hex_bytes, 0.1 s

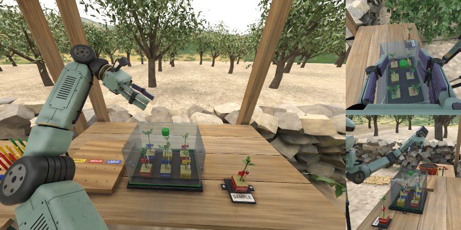R -98 145 410, 83 54 -14, -17 0 -99, 62. Base. Camera 477, 0 46 89, 100 0 0

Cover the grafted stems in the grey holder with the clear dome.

done
